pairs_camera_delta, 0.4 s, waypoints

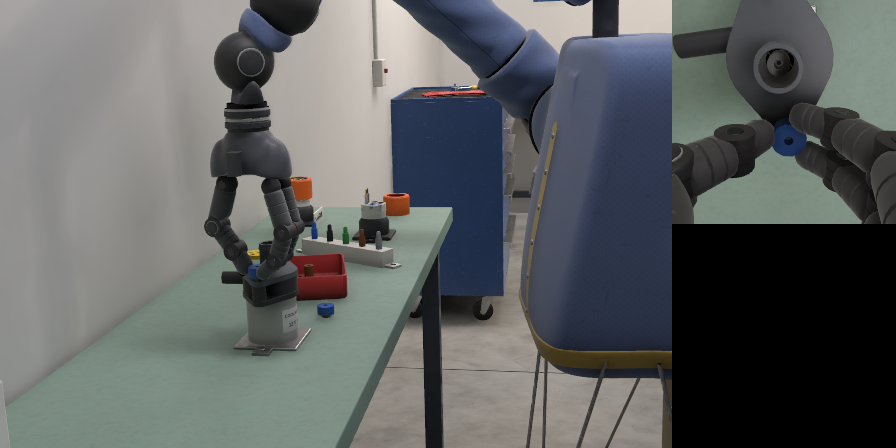R -107 50 1292, 4 98 20, 92 4 -39, 11, tips 0 -18 175, 15 13 177, -15 19 178. Base. Camera 435, -4 -98 -20

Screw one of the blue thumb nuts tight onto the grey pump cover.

position x=-1 y=-1 z=-1 rotation rx=+0.0 ry=+0.4 rz=+0.2 grip=+6 thumb thumb_x=+0 thumb_y=-4 thumb_z=+0 index index_x=+0 index_y=+4 index_z=+0 middle middle_x=+0 middle_y=+4 middle_z=+0 | base forward=+0 left=+0 turn_left=+0.0
